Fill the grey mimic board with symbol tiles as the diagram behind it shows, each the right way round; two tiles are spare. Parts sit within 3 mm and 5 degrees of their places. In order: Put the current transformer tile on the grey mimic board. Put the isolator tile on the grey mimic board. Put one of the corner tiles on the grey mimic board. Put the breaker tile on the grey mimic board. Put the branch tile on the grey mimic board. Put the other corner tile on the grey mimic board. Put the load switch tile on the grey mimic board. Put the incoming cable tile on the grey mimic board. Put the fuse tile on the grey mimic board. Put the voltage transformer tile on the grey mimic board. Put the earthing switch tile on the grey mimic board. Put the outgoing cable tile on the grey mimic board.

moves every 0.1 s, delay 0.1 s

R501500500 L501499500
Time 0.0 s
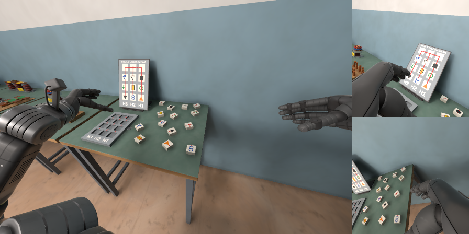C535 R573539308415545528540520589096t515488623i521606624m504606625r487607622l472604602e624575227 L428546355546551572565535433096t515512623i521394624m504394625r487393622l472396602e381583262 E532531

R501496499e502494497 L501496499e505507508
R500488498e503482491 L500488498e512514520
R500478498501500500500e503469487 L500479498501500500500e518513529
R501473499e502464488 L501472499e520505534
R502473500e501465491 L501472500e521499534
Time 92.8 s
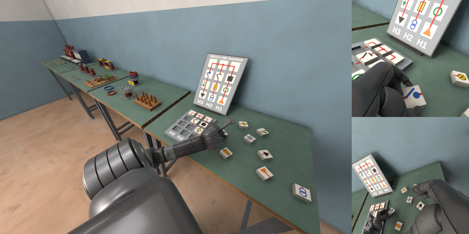C540 R607539277435545561574520564096t515488623i521606624m504606625r487607622l472604602e616567174 L564617363569569522530500405024t515480624i515427625m506457570r490460562l479460556e467618323 E557539

L477478518503491495500m501500497r500500497l500500498
L466488526504488495500
L460496532505485495500m500500497r500499497l500499498e474497497
L457500535504483497500e476495498
L457499536503483500500m500500497r500499498l500499498e481494501
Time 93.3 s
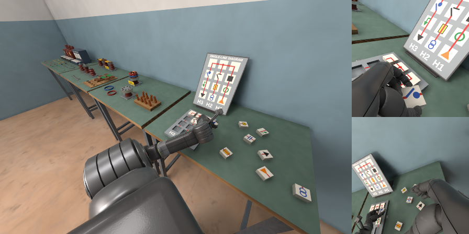C540 R607538277435545561574520564096t515488623i521606624m504606625r487607622l472604602e616567174 L548612377567562541550503414023t515480624i515427625m507457565r490459558l478459553e458616323 E557539

L458498536500483503500e489494504
L458499536498483506500e494493507
L460502535496483508500m500499499r500499499l500499499e498492510
L462506534495484509500e501492511
L468511528494486508500e503494509
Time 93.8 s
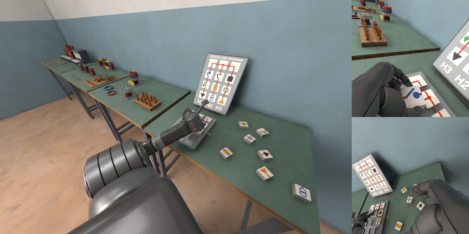C540 R607539277435545561574520564096t515488623i521606624m504606625r487607622l472604602e616567174 L527613396547569555572506431024t515480624i515427625m507456563r490458556l478458551e454612327 E557539

L476514521494489507500m500499500r500498499
L486513512
L493510505499497502500
L498505500
hold
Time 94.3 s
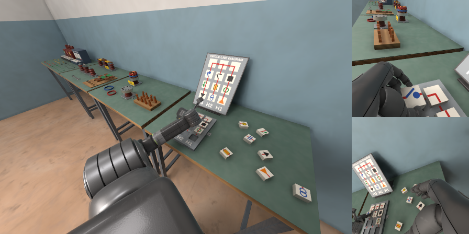C540 R607538277435545561574520564096t515488623i521606624m504606625r487607622l472604602e616567174 L519619402536575555579508439024t515480624i515427625m507455563r490457555l478458551e455612327 E557539

hold
hold
R500499499
hold
hold
L500498499
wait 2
L500502500
L500505500500501500500
L501506500
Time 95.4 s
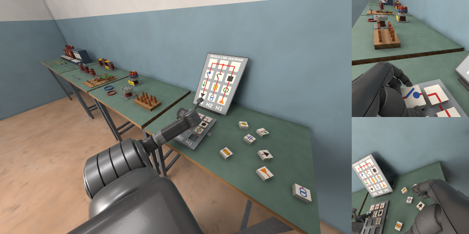C540 R607538277435545561574520564096t515488623i521606624m504606625r487607622l472604602e616567174 L520620402536575555578508438024t515480624i515427625m507455563r490457555l478458551e455612327 E557539

L502503500500500499500
L502503499501500496500
L500503499501500494500
L498505498501500492500
L497504499502500492500
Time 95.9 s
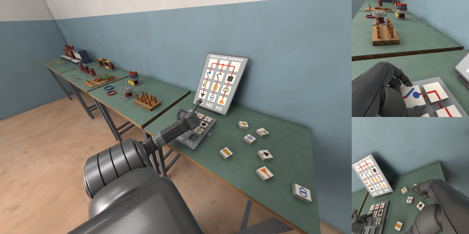C540 R607538277435545561574520564096t515488623i521606624m504606625r487607622l472604602e616567174 L520622402541572556578504438024t514480624i515427625m507455563r490457555l478458551e454614324 E557539

L498503499
L499500499501500498500
hold
hold
hold
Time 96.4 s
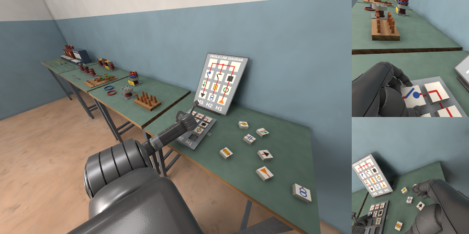C540 R607538277435545561574520564096t515488623i521606624m504606625r487607622l472604602e616567174 L520623402545569557578500438024t514480624i515427625m507455563r490457555l478458551e452615322 E557539

Lt502490498i501509498
L500498499t500499500i500501500
L500497499t500501500i500499500
L500496499t499502500i500499500
L500492500t500502500i500498500e499496505
L500488499
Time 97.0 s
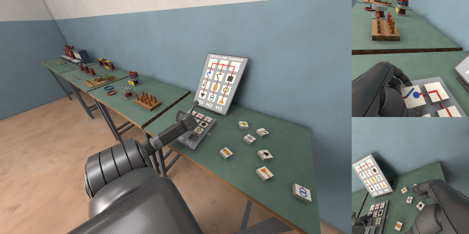C540 R607538277435545561574520564096t515488623i521606624m504606625r487607622l472604602e616567174 L520623402545569557579500438028t514482624i515424625m507455563r490457555l478458551e452614323 E557539

L502482497500502500500t500501500
L505479494501505499500t500501500m500501504r500501502l500501501
L510480488502509498500m500502507r500502506l501502505
L514484482502513498500t501500500m500502508r500502504l501502504
L518491477502517498500m499500506r500502507l501502506e484496496
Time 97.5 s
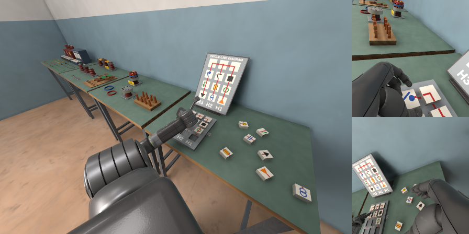C540 R607538277435545561574520564096t515488623i521606624m504606625r487607622l472604602e616567174 L523614399551567554573500432029t514484624i515423625m507457568r490458559l478460554e450612324 E557539

L521496475503519497500m499499504e481496494
L522500474502520497500r500501505l500500504e481496493
L522500474502521496500l500500502e482496493
L522499475502521496500m500500501e483494495
L523500474502521497500e484493498
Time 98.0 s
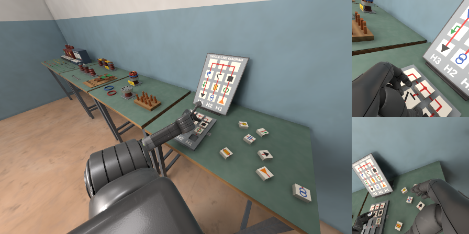C540 R607538277435545561574520564096t515488623i521606624m504606625r487607622l472604602e616567174 L534613386569562536546500411029t515484624i515423625m506456573r490460566l479461559e442610321 E557539

L523499474501521497500e487491501
L523499474500521497500e489490503
L523499475500521497500e491488506
L524499475501520498500e493486510
L524500475500520499500e495485513
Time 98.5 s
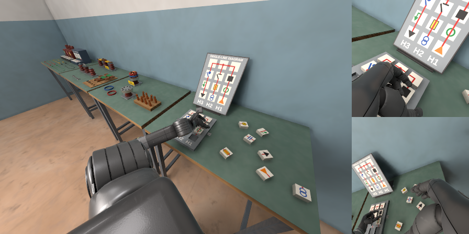C540 R607538277435545561574520564096t515488623i521606624m504606625r487607622l472604602e616567174 L546613372580559510512499401029t515484624i515423625m506456574r490460566l479461559e436605324 E557539

L524499475500521499500e498484516
L524499475500521499500e500482519
L525499475500521500500
L525498475500521500500
L525499475500521501500
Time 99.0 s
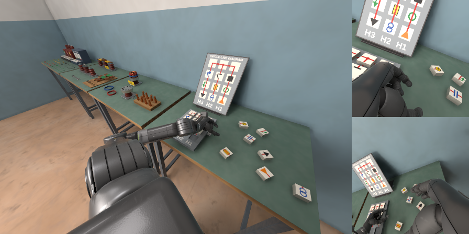C540 R607538277435545561574520564096t515488623i521606624m504606625r487607622l472604602e616567174 L558613358579558481477500403029t515484624i515423625m506456574r490460566l479461559e438596333 E557539

L525499475500520501500
L525499475501520502500
L525498475501520502500
L525498475502521502500
L526498474502521502500
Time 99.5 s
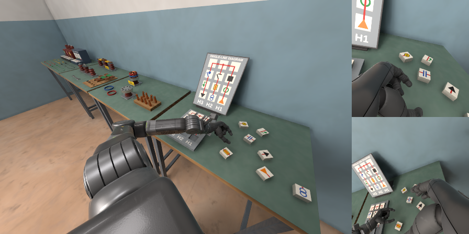C540 R607538277435545561574520564096t515488623i521606624m504606625r487607622l472604602e616567174 L570613345566560455445499417029t515484624i515423625m506456574r490460566l479461559e447589344 E557539

L526499474502520503500
L527498473503521503500
L526499473503521503500
L526500473504521502500
L526503473504520502500
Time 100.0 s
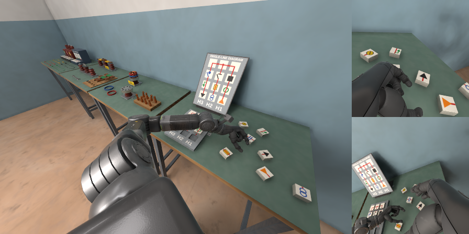C540 R607538277435545561574520564096t515488623i521606624m504606625r487607622l472604602e616567174 L583613332544565438419499442029t515484624i515423625m506456574r490460566l479461559e465590348 E557539

L524506475504518502500
L520509478503516501500
L514509484503512501500
L508506490502507500500
L503502495501503500500
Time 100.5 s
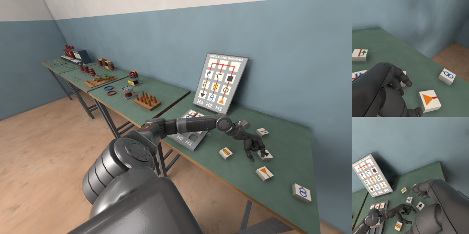C540 R606539277435545561574520564096t515488623i521606624m504606625r487607622l472604602e615567174 L592617321524569432406500466029t515484624i515423625m506456574r490460566l479461559e479594347 E557539

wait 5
L499499500
hold
L499499500
L499499500
hold
hold
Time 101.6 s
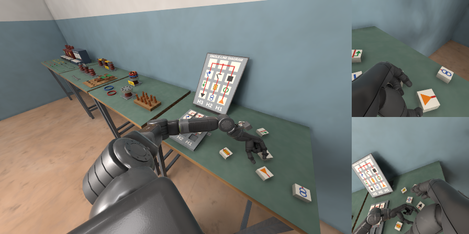C540 R607538277435545561574520564096t515488623i521606624m504606625r487607622l472604602e616567174 L592618321523569432406500467029t515484624i515423625m506456574r490460566l479461559e480594346 E557539

L501501493t500506500i500494500
L504503487t500507500i500493500
L506507479
L507510477
L506512479
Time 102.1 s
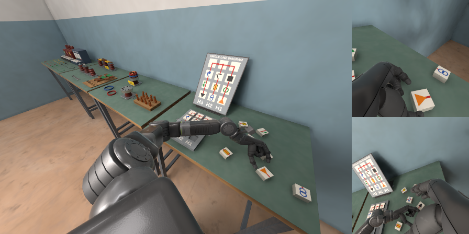C540 R606538277435545561574520564096t515488623i521606624m504606625r487607622l472604602e616567174 L594621314523569432406499467039t515490624i515416625m506456574r490460566l479461559e482597345 E557539

L505512484
L503510490
L501507495
hold
hold
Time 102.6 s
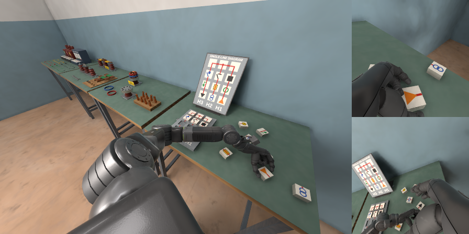C540 R606538277435545561574520564096t515488623i521606624m504606625r487607622l472604602e615567174 L596626309523569432406500467039t515490624i515416625m506456574r490460566l479461559e484599342 E557539

hold
L499499499t500495500i500503500
L499499499500501499500t500490500i500509500
L499500499t500487500i500512500
Lt500489500i500512500
Lt500501500i500501500
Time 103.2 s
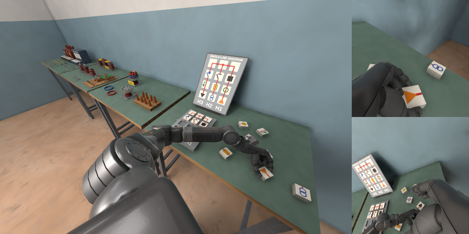C540 R606538277435545561574520564096t515488623i521606624m504606625r487607622l472604602e616567174 L596626309523569432405500468025t515481625i515425625m506456574r490460566l479461559e484600342 E557539

L499498499t501495499i501507499m500500499r500500499l500500499
L499492499t501487497i502514497m500500497r500500497l501500497
L499483500t501482496i502518496
L498474501500499500500m500500497r500500497l501499497
L496469502500497500500t501481496i502520496m500500497r500500497l501499497
L491471504499493499500m500500497e489488509
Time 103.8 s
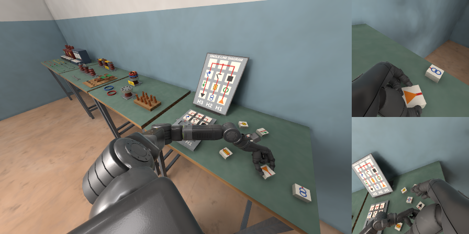C540 R606538277435545561574520564096t515488623i521606624m504606625r487607622l472604602e615567174 L596619310524569432406500467023t515480624i515426625m506456570r491460562l479461556e483597344 E557539

L486478508498489499500m500500497r500500497l500500498
L480489511498485499500i502519495m500500497r499500497l500500498
L476495514498482498500
L474499515497481497500m501500497r500499498l500499498
L474499515497481497500
